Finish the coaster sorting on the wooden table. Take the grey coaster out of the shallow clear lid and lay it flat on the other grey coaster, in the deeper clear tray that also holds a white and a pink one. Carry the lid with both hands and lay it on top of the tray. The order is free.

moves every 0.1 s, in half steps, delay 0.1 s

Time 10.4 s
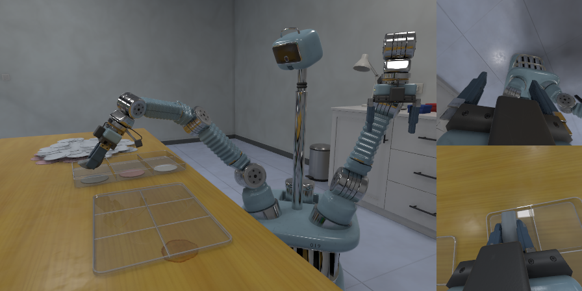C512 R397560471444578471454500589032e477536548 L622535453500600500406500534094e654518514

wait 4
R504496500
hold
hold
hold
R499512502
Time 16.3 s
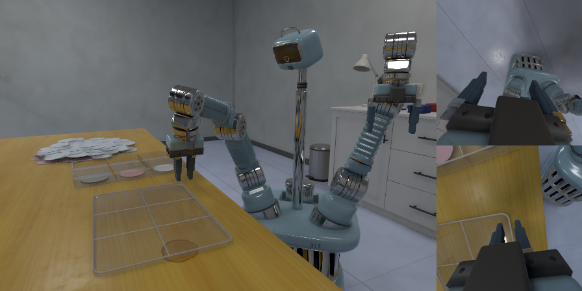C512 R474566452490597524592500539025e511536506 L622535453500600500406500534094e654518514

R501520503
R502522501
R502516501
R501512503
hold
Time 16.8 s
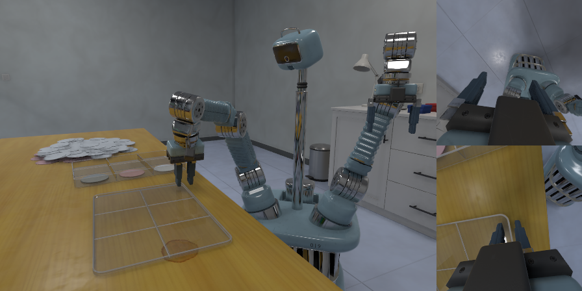C512 R474571452490597524592500539025e512534509 L622535453500600500406500534094e654518514

R501500503
R500498500
R500498500498500499475
hold
hold
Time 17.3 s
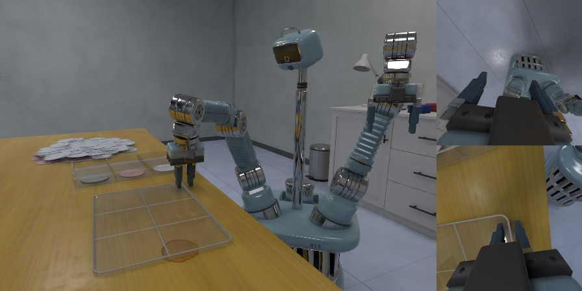C512 R474571452490597523592500539011e512534509 L622535453500600500406500534094e654518514

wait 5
R499498502
hold
hold
R488498509502494501500 L482500495498504504500
R475496516504488502500 L464504487495508504492
R457496524507478504500 L436510479492512507500
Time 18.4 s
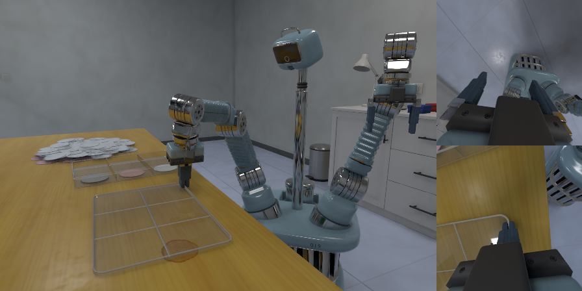C512 R472571452489597523591500542002e511533510 L620535452498600499407499536094e653518513

R445496529509468505500 L416514470489516512488
R438496530511462506500 L403516465487520516500
R434496528511460506500 L398516462487522516494
R435496523510460508500 L395516463485522515500
R435496519509460509500 L395516463485522515493
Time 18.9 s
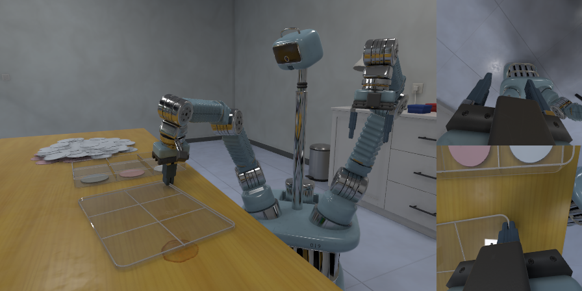C512 R457571459479594525577500564003e507532513 L597540443488599491414494551073e648518504

R433496513507458508500 L395516463486522517500
R433496509507458508500 L393516462486522517494
R438496505509458509500 L395516463485522515500
R440496501508458511500 L395516463485522515494
R440496497506456510500 L393516462486522517500
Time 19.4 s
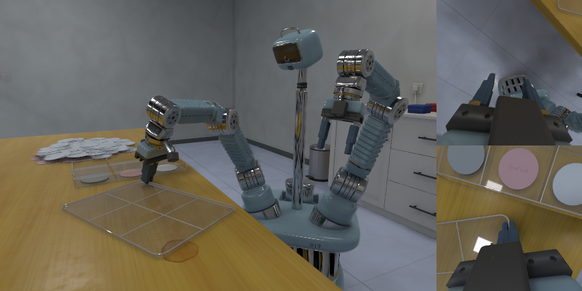C512 R440571461464591522552500586003e503532515 L570545434473595483427491567055e640520492

R442496493506456510500 L393516462486522517493
R444496490505458512500 L395516463484522516500
R446496486503458511500 L395516463484522516494
R451496482501458510500 L397514464486522517500
R453496478501458510500 L395514463487522516494
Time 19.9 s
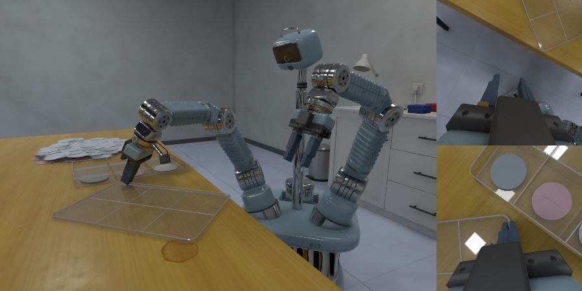C512 R426570459451587510520500598003e500533518 L543550424457588479443491581041e627526480

R456496476502458513500 L396514461485522515500
R458496472500458512500 L395514463484522516493
R464496471499458511500 L397514464484522516500
R468496471497462510500 L398518465486522517500
R479496477496470507500 L408526468487520516500
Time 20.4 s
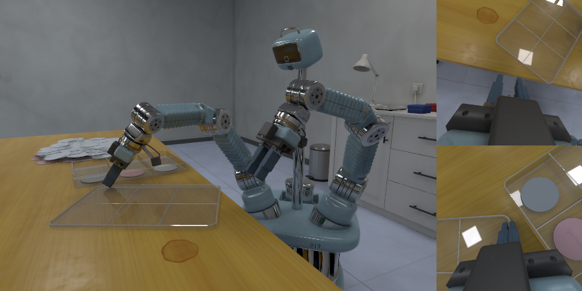C512 R414570452442581493488499599003e496533520 L515555414442579479461495592028e609536470

R486498483498476504500 L419534474488518514500
R494498490499484502500 L442530482490514510500
R498498495499490502500 L463524489493508508497
L482514495495504504500
L492506498
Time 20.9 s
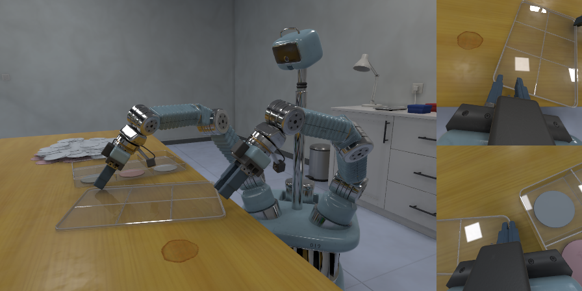C512 R411570449441579485476500597003e495533521 L499562409433572482473499596025e600544465

L498500499499500502500
hold
hold
hold
hold
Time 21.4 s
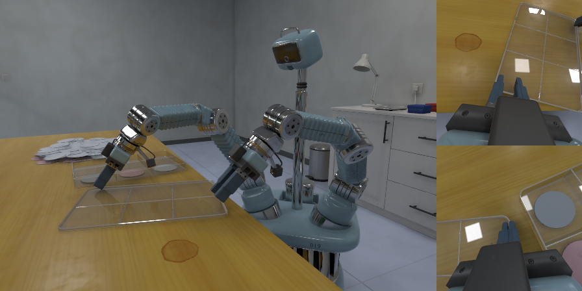C512 R411570449441579485475500597003e495533521 L498563409432571481473500596025e600545465

hold
hold
hold
L505494503
hold
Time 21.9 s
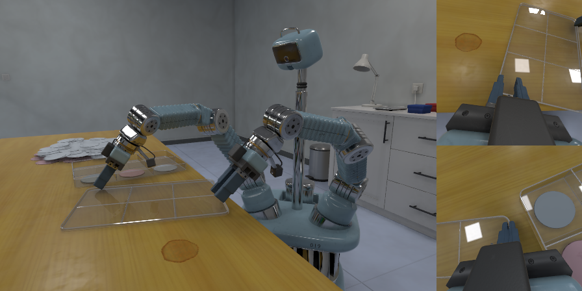C512 R411570449441579485475500597003e495533521 L498563409432571481473500596025e600544465

hold
hold
L499500493499502506500
L498502487497506510500
L494506481497508514500
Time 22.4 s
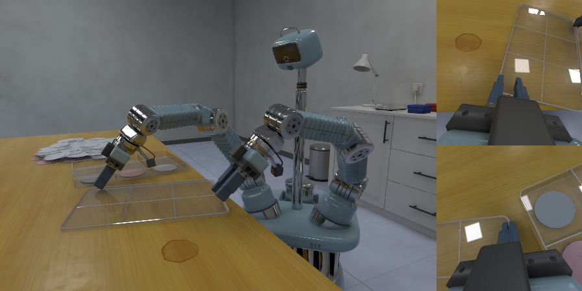C512 R411570449441579485475500597003e495533521 L498563408430569481474500597025e602545464

L492508482496508516500
L492510477495508518500
L494508478496508516500
L496514486498506512500
L500516496
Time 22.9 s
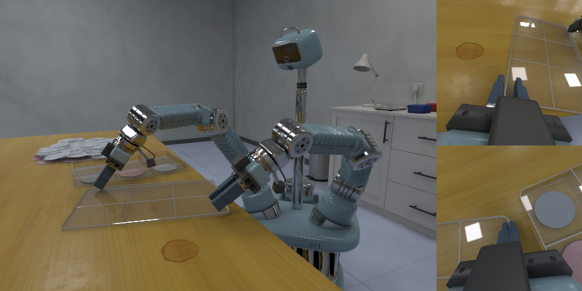C512 R411570449441579485475500597003e495533521 L496566403421559485481500598025e605550458

L503512499
L502506501
hold
hold
L502498501500500500475
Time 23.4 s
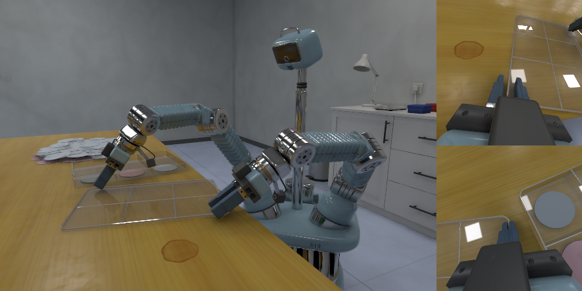C512 R411570449441579485475500597003e495533521 L496569402420557485482500598025e607550458

hold
hold
hold
hold
hold
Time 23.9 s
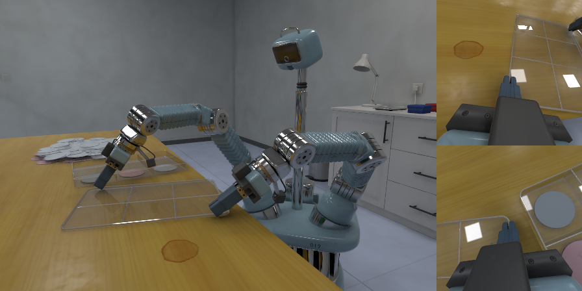C512 R411570449441579485475500597003e495533521 L496570402420558485482500598002e607550458

R504484502500498500500 L503480499
R502466501500502500500 L504464502
R497446510500502500500 L499446513499498502500
R489440519 L493442526
R477450538 L484452550499496502500
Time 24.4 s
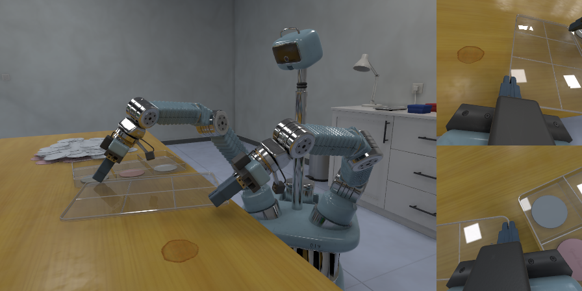C512 R410562451441580486477500597002e494535519 L495561405420558484481500598002e604548461

R465468551 L477468572502494501500e510464528
R459482562499496502500 L472482588500492500500e514460533
R457490565499492502500 L471490594500492500500
R457494565501492503500 L470496595500492500500
R457494565501492503500 L470496595500492500500
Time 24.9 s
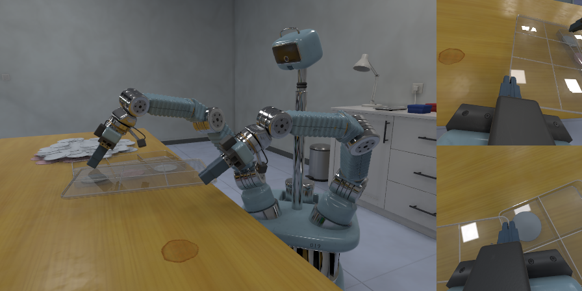C512 R400558466442579483472500596002e490532529 L487557426421557478473500596002e606536471

R458496564500492500500 L471498594500492500500
R457496565500490500500 L468496595500492500500
R458498564500492500500 L469496593500494500500
R457496565499492502500 L469498595500494500500
R458496564499492502500 L469498593502492501500
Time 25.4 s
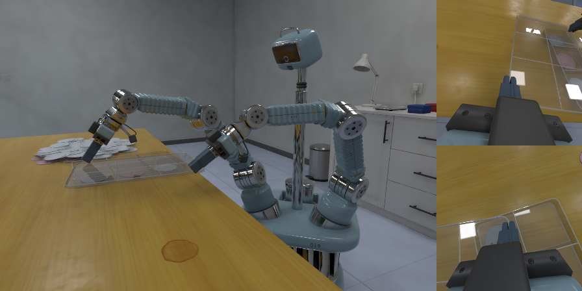C512 R388558482443580479465500594002e486531538 L479557450423557471466501594002e602528485

R458494564499492502500 L468498595503492499500
R459496562499492502500 L469498593501492498500
R460496560501492503500 L470498591500494500500
R461496563501492503500 L468498592500494500500
R463498559499492502500 L471498587500494500500
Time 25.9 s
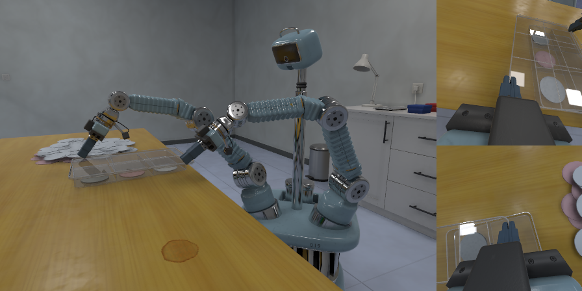C512 R377559499445579474457500590002e480534544 L470558474426557466458500591002e594525500

R467502552499492502500 L474502577500494500500
R471504544499494502500 L478506565500494500500
R481510531 L487512545
R490514518499498502500 L494516528
R498510508 L500512512
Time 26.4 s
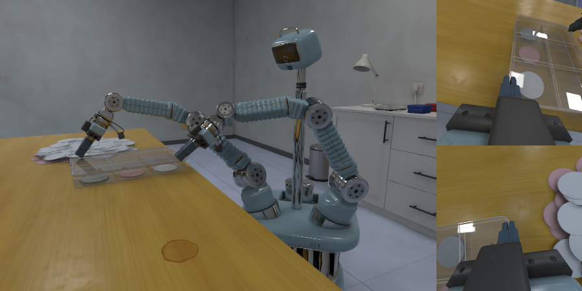C512 R370562508446579471453500588002e476537547 L464561488427557462454500589002e587526510

R501504503 L502506505
R502500501
R502498501500500500500 L502498501500500500500
L502498501
hold
R502500501500500500518 L502498501500498500518
hold
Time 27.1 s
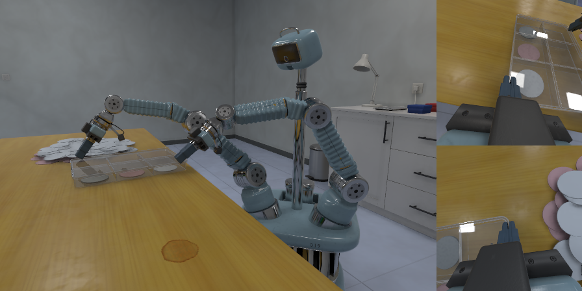C512 R370563509446579471453500588002e476537548 L464562489427557462454500589004e587526510

L502498501500500500500
hold
R504496497 L503494499
R504482497 L502482501
R505464498501498498522 L506464501500500500522
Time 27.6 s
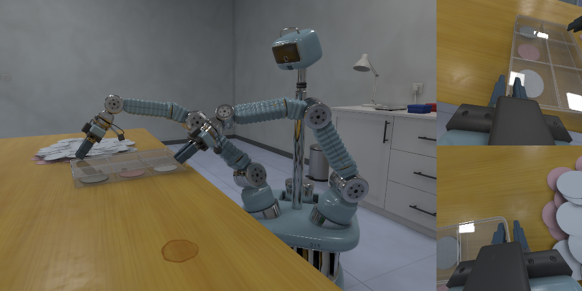C512 R370563509446579471453500588020e475538547 L464562488428558462453500588020e587526510

R521446507 L522446505
R538436514500500500540 L541434509500500500540
R558434518499500502539 L559436514499500502535
R565444520499500502538 L565446515500500500535
R557458517500500500500 L555460512500500500500
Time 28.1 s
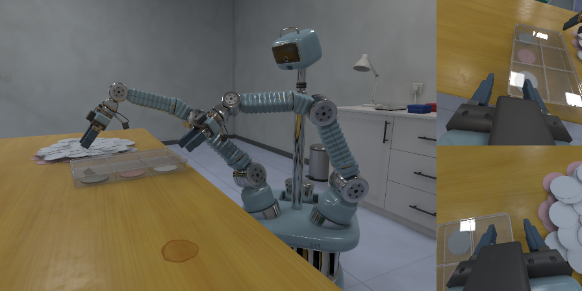C512 R378549511446579471452500588075e483531551 L473549490427557462453500588078e597521511

R539472512501500498512 L539472508500500500509
R521484507 L520484504
R511490504 L511490501
L506496501
hold
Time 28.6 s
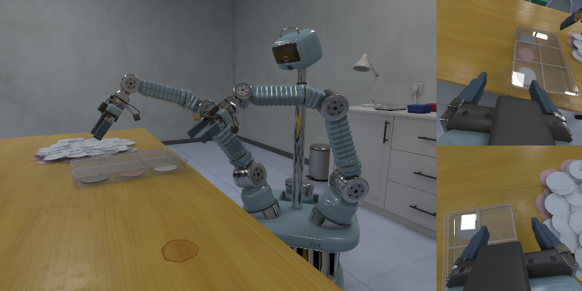C512 R385544513447580471452500588094e487528554 L480544492427557462454500589094e602519511

hold
L502496501
hold
hold
hold
R504494500
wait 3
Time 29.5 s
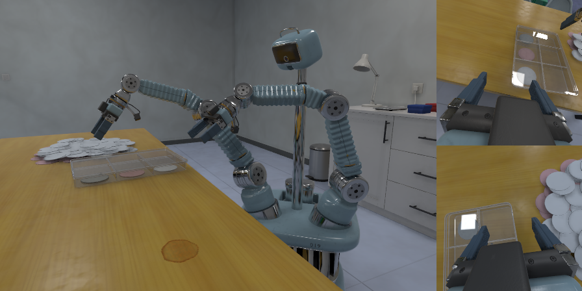C512 R386544513447580471452500588094e487527554 L480544492427557462453500589094e602519511

hold
hold
hold
hold
hold
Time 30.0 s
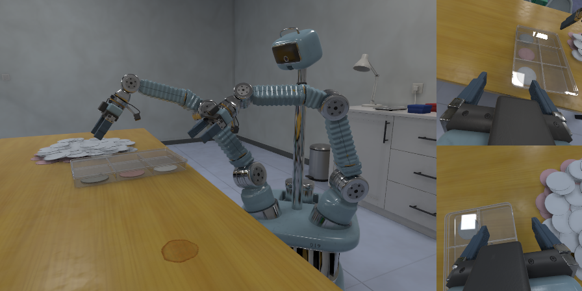C512 R386544513447580471452500588094e487527554 L480544492428557462453500589094e602519511

hold
hold
hold
hold
hold
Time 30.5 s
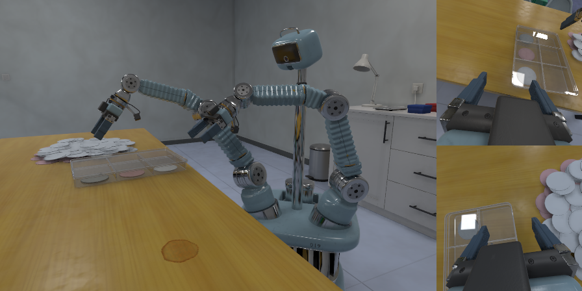C512 R386544513447580471452500588094e487527554 L480544492428557462453500589094e602519511

done
